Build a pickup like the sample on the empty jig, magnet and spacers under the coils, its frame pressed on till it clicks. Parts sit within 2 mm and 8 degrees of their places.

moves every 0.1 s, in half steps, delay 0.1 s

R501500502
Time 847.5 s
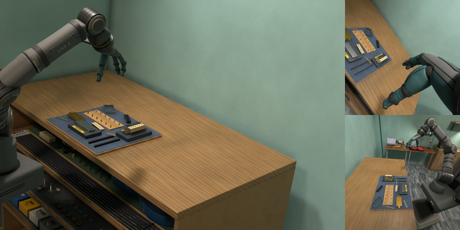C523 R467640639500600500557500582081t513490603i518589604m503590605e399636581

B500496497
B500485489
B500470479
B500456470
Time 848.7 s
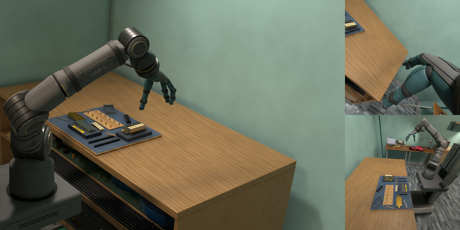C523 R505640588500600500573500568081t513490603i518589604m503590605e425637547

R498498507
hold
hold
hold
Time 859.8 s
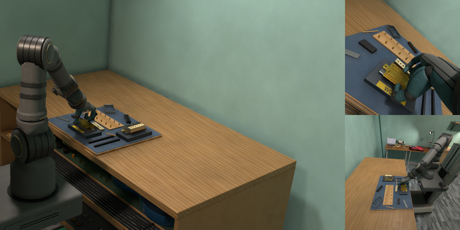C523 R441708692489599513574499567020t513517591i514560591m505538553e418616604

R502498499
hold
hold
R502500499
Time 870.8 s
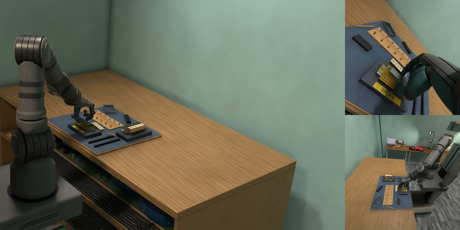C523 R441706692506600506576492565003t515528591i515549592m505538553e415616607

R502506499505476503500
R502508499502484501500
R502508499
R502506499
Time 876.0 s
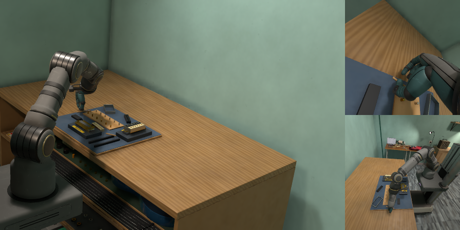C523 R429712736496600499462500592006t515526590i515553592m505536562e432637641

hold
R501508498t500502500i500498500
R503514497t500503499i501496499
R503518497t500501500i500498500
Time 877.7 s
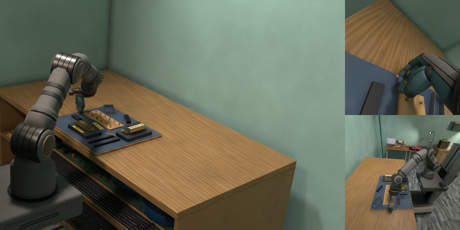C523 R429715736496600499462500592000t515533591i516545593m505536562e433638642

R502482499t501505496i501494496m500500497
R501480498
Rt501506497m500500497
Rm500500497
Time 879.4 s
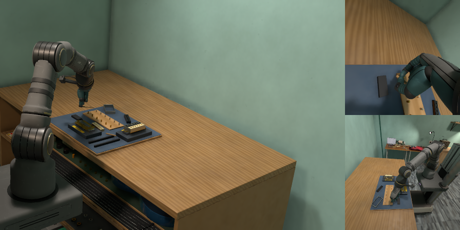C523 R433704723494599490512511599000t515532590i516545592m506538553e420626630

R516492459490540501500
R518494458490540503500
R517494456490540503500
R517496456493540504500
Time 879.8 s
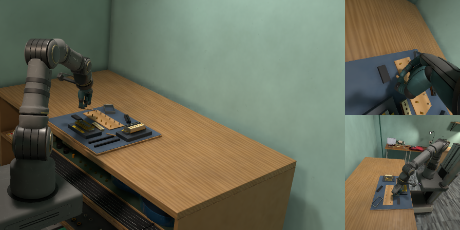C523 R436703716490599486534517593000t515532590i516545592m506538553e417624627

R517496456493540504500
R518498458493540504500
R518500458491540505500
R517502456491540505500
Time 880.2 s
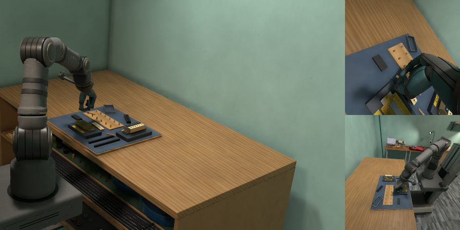C523 R438703708483597485556522580000t515532590i516545592m506538553e415622623

R516506459493540506500
R516512460493540506500
R513514470495532505500
R508514483497518503500
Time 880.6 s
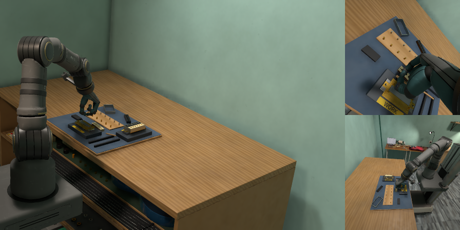C523 R441704700476596487574527562000t515532590i516545592m506538553e414620620

hold
R501504498
hold
R502500499
hold
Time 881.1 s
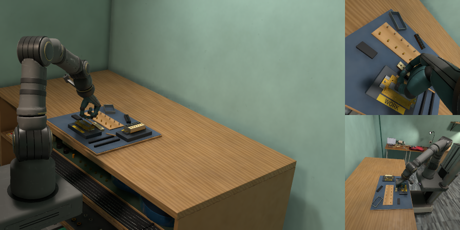C523 R441706699474596487577529558000t515532590i516545592m506538553e414620620

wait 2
R497502497500500506500
R494506493501500512500
R496506493
R498504494
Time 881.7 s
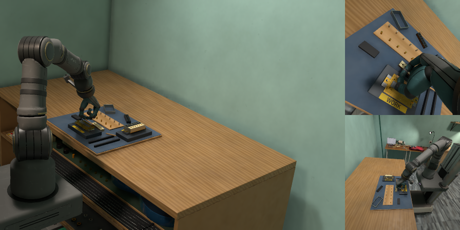C523 R440707699470595487575532558000t515532590i516545592m506538553e415620620

R499504498
hold
R504502499501500498500
R506502498503500495500
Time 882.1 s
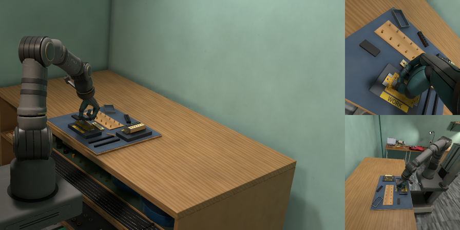C523 R440708698469594487575532558000t515532590i516545592m506538553e415620620

R503502497504500491500
R501502498505500486500
R500502500503502489500
hold
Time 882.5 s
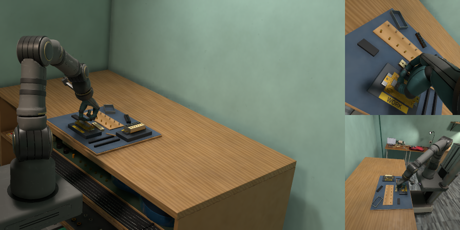C523 R441708698476596490577526558000t515532590i516545592m506538553e414620619

R502500499499500498500
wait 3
R502500499
hold
R502502499
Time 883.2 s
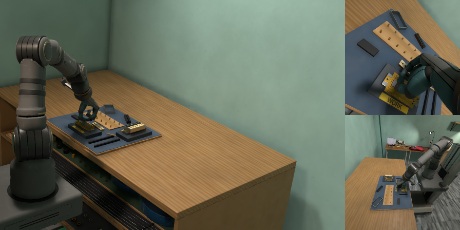C523 R441708698477597490578524558000t515532590i516545592m506538553e413620619

hold
hold
hold
R502500499t500503498i500497498
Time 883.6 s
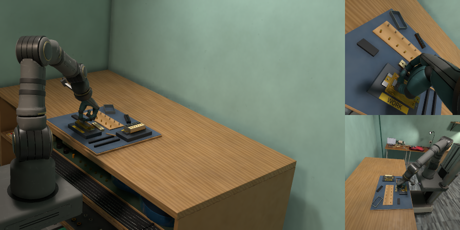C523 R441708698477597490578524558000t515532590i516545592m506538553e413620619

Rt500500499i500499500
Rt500499500i500501500
Rt500498500i500502500
Rt500498500i499504500
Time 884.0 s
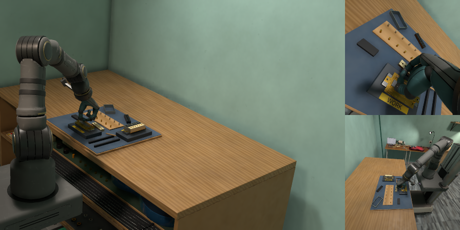C523 R441708698477597490578524558000t515531590i516545591m506538553e413620619

hold
Ri499503500m500500501
Ri500502500m500499505
R502494499m500499506
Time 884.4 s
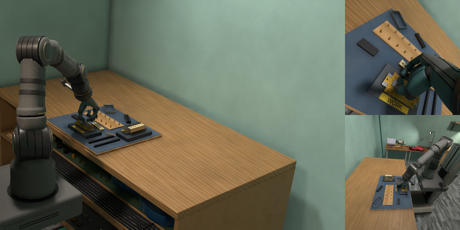C523 R441709698477597490578525558001t515530590i515549591m506538554e413620619

R502488499m500499506
R511480495499500496500m500500504
R527476486499500488500m500500503
R548480477497500480500
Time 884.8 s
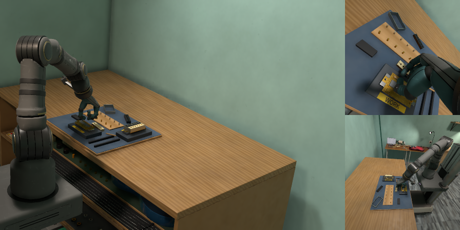C523 R442706698479597489578523558001t515529590i515550591m506536561e414620618

R564490468497498474500
R577502463496498470500
R583510461495498466500e491500498
R573522464494500469500
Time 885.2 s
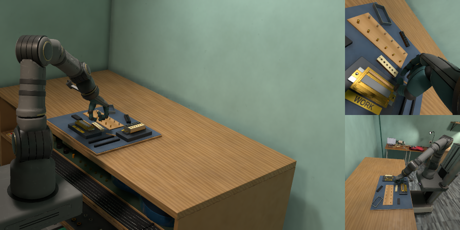C523 R454705692495599487580511558001t515529590i515550591m506536562e414618615

R559532472495500472500
R539532481497500480500
R520518490499500488500
R507506496
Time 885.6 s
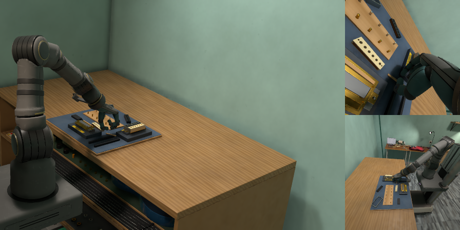C523 R465710687511598484581500558001t515529590i515550591m506536562e411620618

hold
hold
hold
R500508500t500498500i500501500
R500516500500498500500
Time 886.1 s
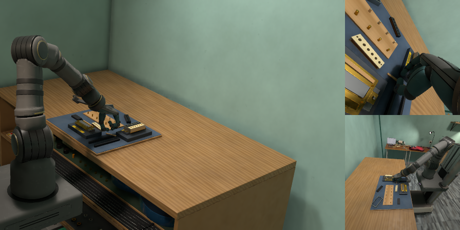C523 R465710687513598484581499558001t515529590i515550591m506536562e410620618

R502520499
R502518499
hold
R501504498
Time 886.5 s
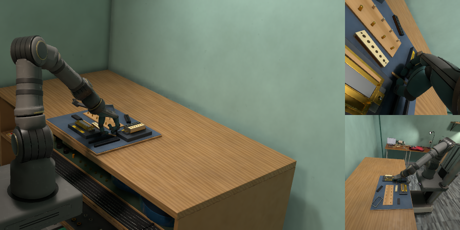C523 R465714687513598484581499559003t514528590i515551591m506536562e409621621

hold
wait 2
Rt500503500i500498500
Rt500505500i500495500
Rt500505500
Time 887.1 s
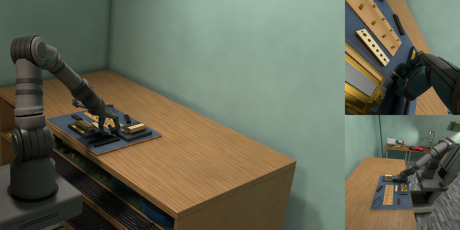C523 R465714686513598485581499559002t515529590i515550591m506536562e409621621

Rt500504500i500495500
Rt500503500i501495500
Rt500498500i500499500
R502500499t500501498i500498498
Rt501503498i501497497m500500498
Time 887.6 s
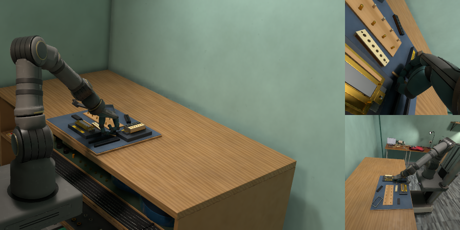C523 R465714687513598485581499559000t514532591i516545592m506536562e409621621

Rm500500497
R502496499i501496498
R502492499t500504498m500500497
R502486499t500505498i500495498
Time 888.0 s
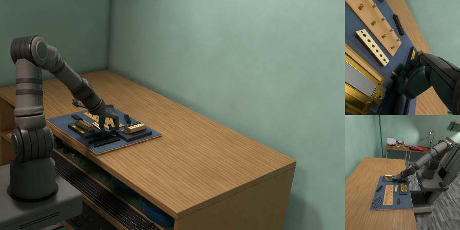C523 R465714687513598485581499559000t515532590i516545591m506536559e409621620

R502482499t501506497i501494497m500500497
R502486499
Rm500500497
hold
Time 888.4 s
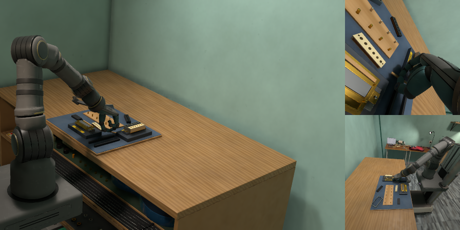C523 R465711687513598485581499559000t515532590i517544592m506536556e410620619

hold
R482476501510500499500m500501498
R459458503520498499500
R431454504531498498500
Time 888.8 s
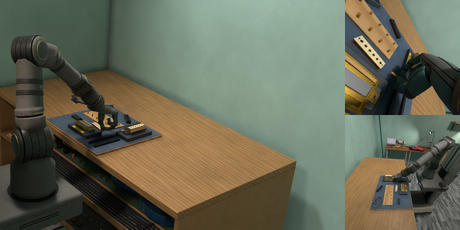C523 R463709687513598488581496559000t515532590i517544592m506537553e410620617

R410468505535498499500
R401482508537498498500
R405492509535496499500
R422506509531496500500
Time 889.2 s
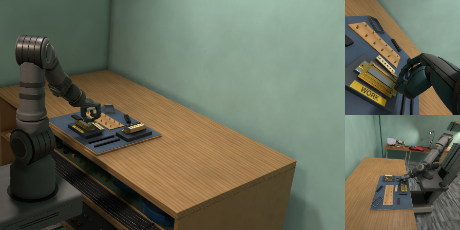C523 R447703689515598510579482558000t515532590i517544592m506538553e416616604

R441516505523498500500
R468518502515500500500
R488514501
hold
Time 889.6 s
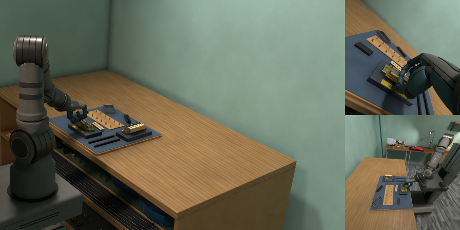C523 R436706690515596524579474556000t515532590i517544592m506538553e415616603

hold
hold
R506502500506496507500
R509504502513494511500
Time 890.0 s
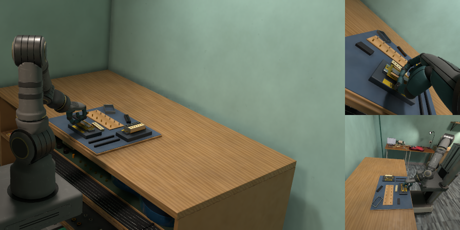C523 R436706691514596525578474556000t515532590i517544592m506538553e415616604

R511506501518494514500
R509506502518494514500
R506506500513496511500
R506504500
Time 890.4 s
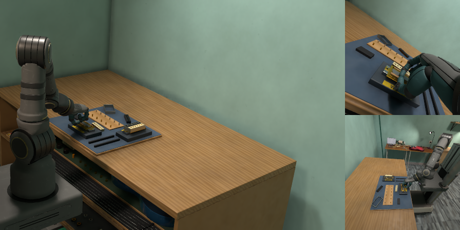C523 R437707691506594535578474556000t515532590i517544592m506538553e417616603

R504504501
hold
R501502498498500501500
R503502495495500503500
